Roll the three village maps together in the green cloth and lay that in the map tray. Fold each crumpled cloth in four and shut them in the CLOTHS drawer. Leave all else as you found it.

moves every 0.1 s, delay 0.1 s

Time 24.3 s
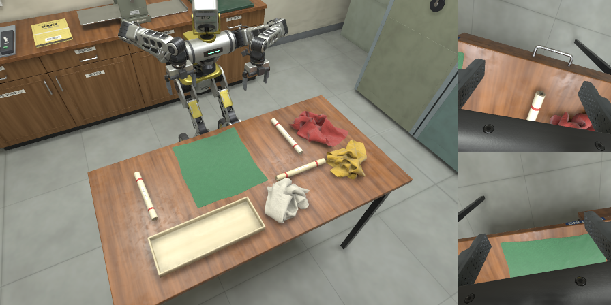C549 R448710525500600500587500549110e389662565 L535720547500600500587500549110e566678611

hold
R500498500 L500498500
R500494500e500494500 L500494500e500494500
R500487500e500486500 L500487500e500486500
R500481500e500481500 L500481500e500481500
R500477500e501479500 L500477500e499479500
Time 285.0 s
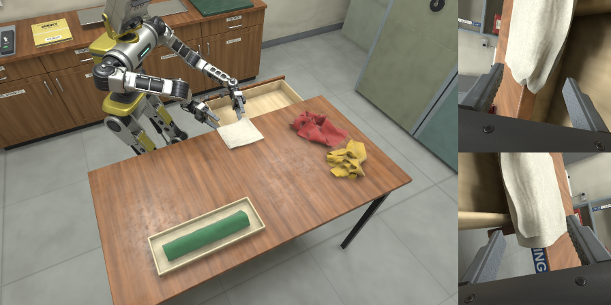C549 R489762519579523443511403476071e447695503 L520762534522525406489597523070e450733625

R507501493 L505501491
R502500498
hold
hold
R500503499
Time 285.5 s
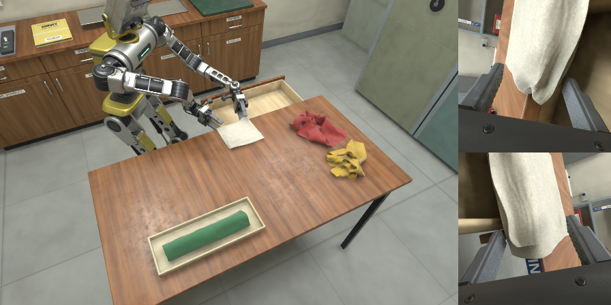C549 R493762515579523443511403476071e448694501 L523763529522526406489597523070e452734619

R499506498 L501501499
R501505494 L502501496e499502492
R504502490 L503500494e499502490
R504499493 L501500495
R501498498500500500495 L501498498500500500496
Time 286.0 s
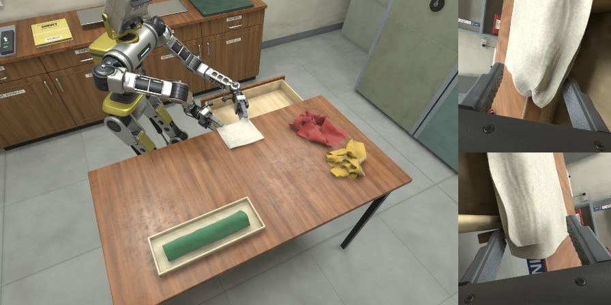C549 R494764512579523443511403476071e447695499 L524763527522526406489597524070e451735617

R499497502 L500498501
R498496504500500500494 L499498503500500500490
R497496507 L498497504
R497496508500500500486 L497496505500500500476
R498495508 L497497506
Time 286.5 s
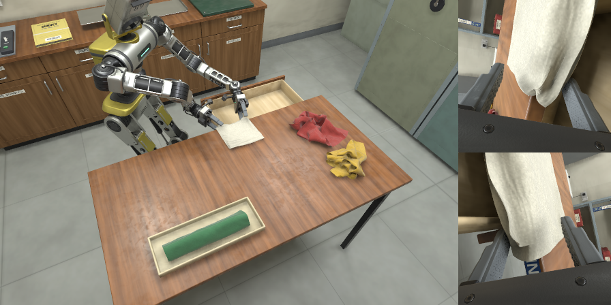C549 R493762514579523444511403476048e448694500 L523761528522526406488597523065e451734618

R498495507500500500484 L497497505500500500480
R499496505 L498497504
R501497504500500500484 L499496504500500500484
R501497503 L499497503
R501498502500500500493 L499498501500500500493
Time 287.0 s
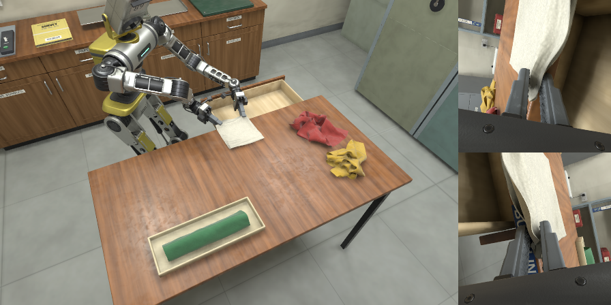C549 R493760517579523444511403476014e448693501 L522760531522526406488596524013e450734622

R500501501500500500493 L500501500500500500493
R500503500500500500495 L500504501500500500495
R499503500
hold
hold
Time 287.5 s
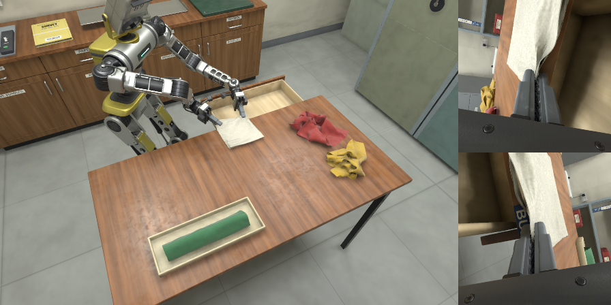C549 R493761518579523444511403476003e448693502 L522760531522526406488596524003e450735622

hold
hold
hold
L500500499
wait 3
R501494498501500501500 L501494498501500500500
R502487496503500501500 L502487497503500501500
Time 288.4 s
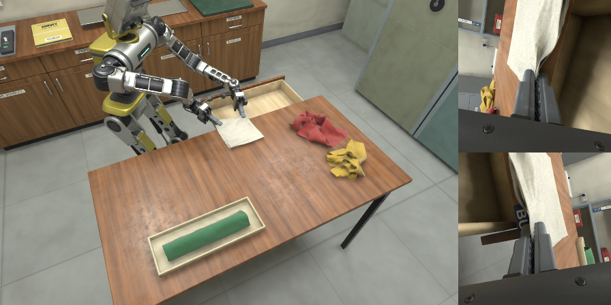C549 R493760518579523444512404476003e448693502 L522760531522526406488596524003e450735622

R503482495504500502500 L502482496504500502500
R503479494505500502500 L502480495505500502500
R503476493506500503500 L503477494505500503500
R503474493506500503500 L503474494506500503500
R504470493506500503500 L503469494507500503500
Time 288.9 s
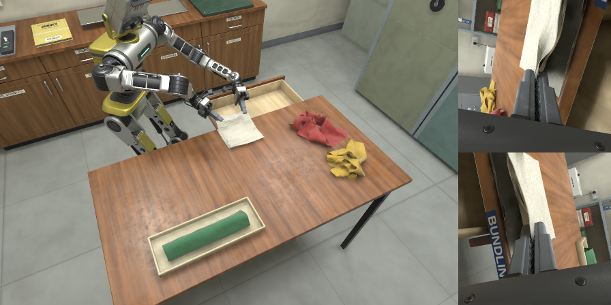C549 R494749514578532446516407467003e450682494 L523749528521535409484594532003e456729625

R505465492507501504500 L504465493508500504500
R504460491509501504500 L504460492509501505500
R504457492510500504500 L504457491509501505500
R503457494509500505500 L503456493509500505500
R502458496508500504500 L502457496509500504500
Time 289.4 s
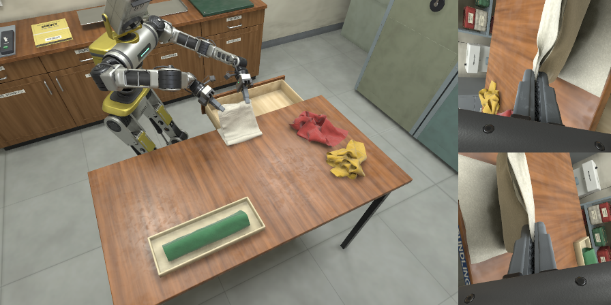C549 R496728510575546452522415453003e446663479 L525728524517550415478586546003e468714625

R501460498508500503500 L500460499508500503500
R500462501507500503500 L499462501507500503500
R499463503506500503500e487477490 L498463502506500503500
R498464503505500503500 L498464503505500503500
R498466504505500503500 L498466504505500503500
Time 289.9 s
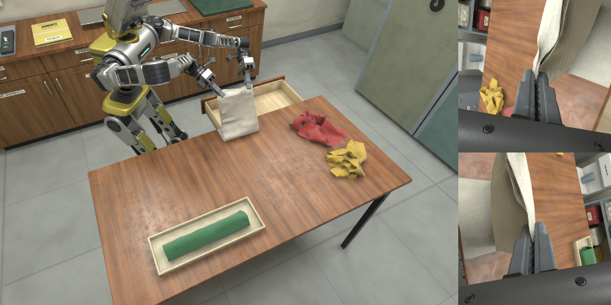C549 R496706510572556459528423442003e438649469 L525706524514563423473577558003e477699621

R498468504505500502500 L498467504505500503500
R499469504504500502500 L498469505504500502500
R498470505504500502500 L498470505504500502500
R498472506504501502500 L498471505504500502500
R498472505503501501500 L498472505503500501500
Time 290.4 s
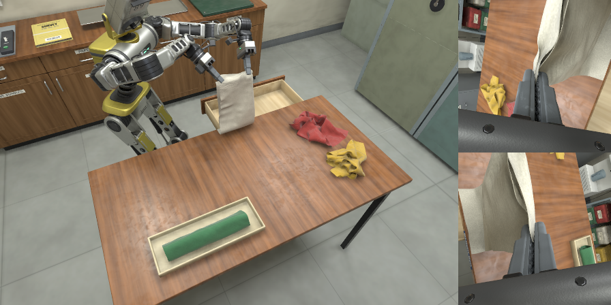C549 R495688513569563465531430436003e433641466 L524688527511569429469570564003e480686617

R498473506502500501500 L498473506503500501500
R498473507502500501500 L497473508503500501500
R497476509503500501500 L497476508502500501500
R497479510503500501500 L497479509502500501500
R498485509502500501500 L497485509502500502500
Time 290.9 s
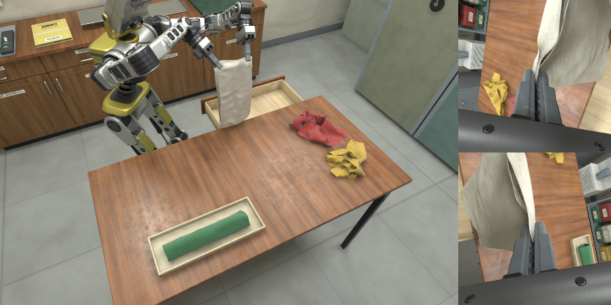C549 R493674517568566468532434432003e430636467 L522674531510573432468567567003e482676615

R498490509502500501500e498493507 L498490510503500502500
R498495512503500501500 L499496512503500501500
R499499515503500501500 L499499514503500501500
R502501518503500502500 L501501517503500501500
R504501520503500502500 L504501520503500501500
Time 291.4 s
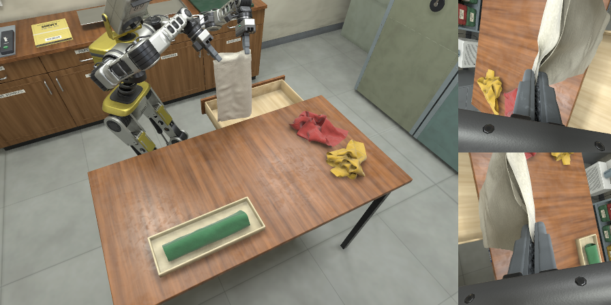C549 R493670524566569471534438429003e430633472 L521670537508577436466562571003e481672617

R504501522503500501500 L505501523503500502500
R505501523503500501500 L505501524503500502500
R506501524503499501500 L506501524503500501500
R506501524503499501500 L506501524503500501500
R505501523503500501500 L505501523503500502500
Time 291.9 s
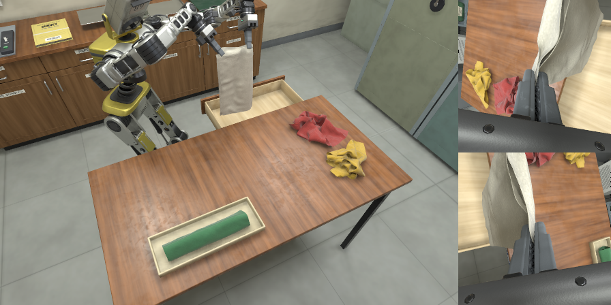C549 R495671536564572475536443426003e435634482 L524671550506580441464557574003e480671622

R504501522503500501500 L504501522503500502500
R503501519502500501500 L503501519503500501500
R501502517502500501500 L501502517503500501500
R499503515503500501500 L500503515502500501500
R499504514503500501500 L499505514502500501500
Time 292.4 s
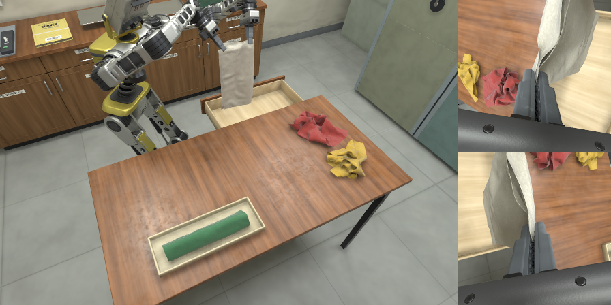C549 R497672547562575478537447423003e437635491 L526672561504583445463553577003e479670627

R499507513503500501500 L498507512503500501500
R498510512503500501500 L498510512503500502500
R497512512502500501500 L497512512503500502500
R497514511502500501500 L497514512503500501500
R498515511503500501500 L498515512502500501500
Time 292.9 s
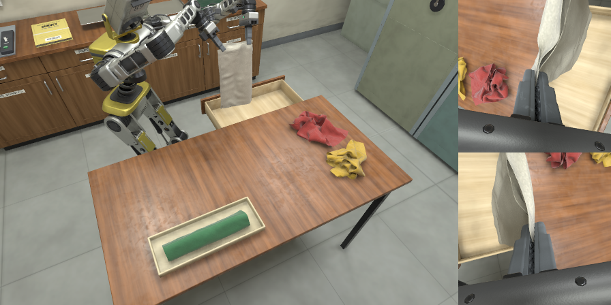C549 R496677554561577482538452421003e439637496 L525677568502586449462548579003e478672631

R498515511503499502500 L498515510502500501500
R498515510 L498515509502500501500
R497515509502500501500 L498515509502500501500
R497514508 L498514509502501501500
R498512507502500501500 L498512507502501501500
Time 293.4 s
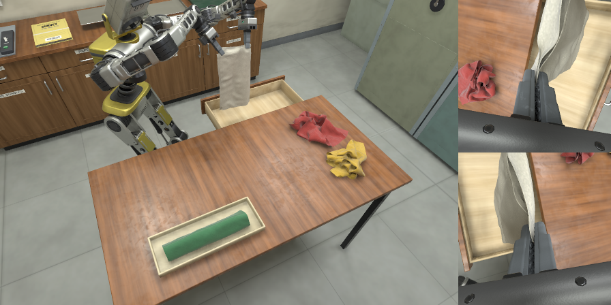C549 R495685560559579485539456419003e442641498 L524685573500588452461544581003e476676636

R499509506 L498509506502500501500
R499507504 L498507505
R499504502 L499504503
R500501501501500500500
hold
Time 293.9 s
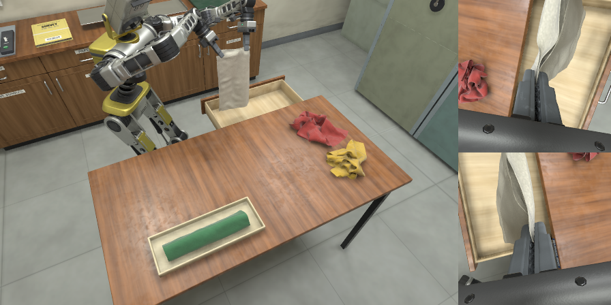C549 R494689562559580487539457419003e443643500 L523689576499589454461542582003e474678639

hold
hold
hold
hold
hold
